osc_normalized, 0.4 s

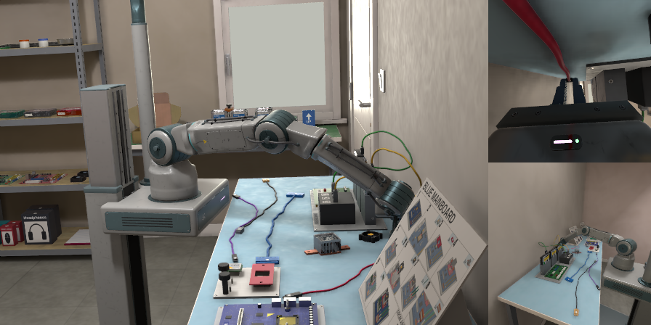R 722 19 26, -2 87 -49, -100 -2 -1, 11. Base. Camera 754 -1696 571, -26 94 -22, 97 25 -5

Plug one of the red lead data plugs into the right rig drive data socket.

[-0.190, -0.500, 0.294, -0.418, -0.065, 0.347, 0.99, 0.000, 0.000, 0.000]
